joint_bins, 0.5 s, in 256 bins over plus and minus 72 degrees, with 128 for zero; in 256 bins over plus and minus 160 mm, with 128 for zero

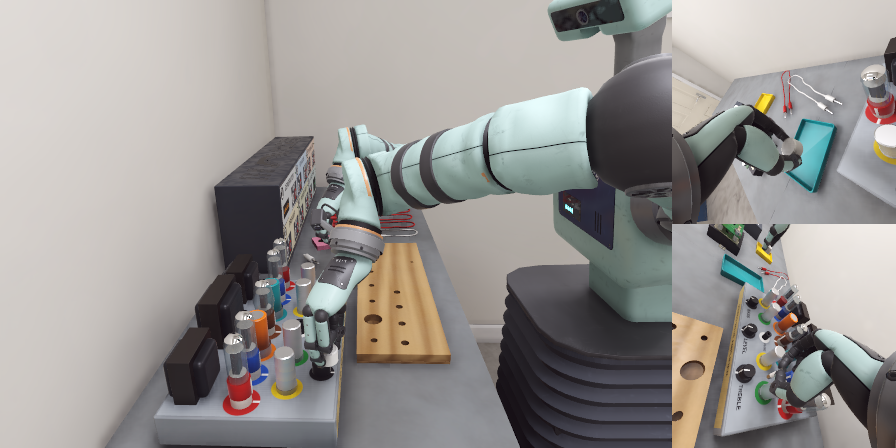R joints 73 43 -45 96 98 -84 30, 549 -49 171, 1 2 -100, 57 82 2, 0, tips 15 30 90, 16 45 92, 6 37 58. L joints 115 68 -107 105 111 -107 158, 535 301 181, 1 0 -100, -43 -90 0, 11, tips 13 -23 104, 13 -56 105, 5 -37 57. Torso joints 224. Base. Camera 498 717 494, 5 -94 -35, -100 -4 -3

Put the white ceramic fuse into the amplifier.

138 96 121 91 110 141 119 0 128 128 128 128 128 128 128 128 128 128 128 128 128 128 128 128 0 128 128 128 128 128 128 128 128 128 128 128 128 128
